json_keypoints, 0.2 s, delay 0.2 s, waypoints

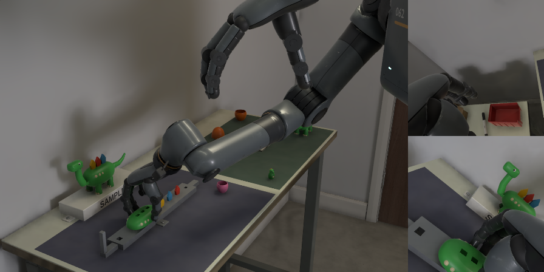R 644 -126 35, -1 0 -100, 82 -57 0, 42, tips 17 17 124, 26 76 125, 6 75 125, -13 40 62. L 468 276 456, 0 0 -100, -100 0 0, 96, tips 17 13 122, 29 -106 123, 6 -107 125, -18 -107 121. Base. Camera 585 879 631, -7 -92 -38, -100 8 0
{"right": {"points": [645.1, -126.3, 155.5, 619.0, -108.7, 35.6, 669.9, -144.1, 35.3], "thumb": [16.9, 17.2, 123.5], "index": [26.2, 75.8, 124.7], "middle": [5.6, 75.5, 124.6], "ring": [-13.2, 40.5, 62.4]}, "left": {"points": [468.2, 275.6, 576.1, 410.1, 275.6, 456.1, 526.1, 275.6, 456.1], "thumb": [16.9, 12.7, 121.9], "index": [29.1, -106.0, 123.5], "middle": [5.6, -106.9, 124.6], "ring": [-18.0, -107.0, 121.0]}, "base": [0.0, 0.0, 0.000]}

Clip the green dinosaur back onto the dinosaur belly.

{"right": {"points": [645.1, -126.3, 195.5, 624.8, -112.7, 75.6, 664.0, -140.0, 75.4], "thumb": [17.9, 29.9, 121.6], "index": [25.2, 68.4, 123.7], "middle": [5.6, 68.0, 122.8], "ring": [-13.2, 40.5, 59.4]}, "left": {"points": [468.2, 275.4, 576.4, 410.1, 275.4, 456.4, 526.1, 275.4, 456.3]}}
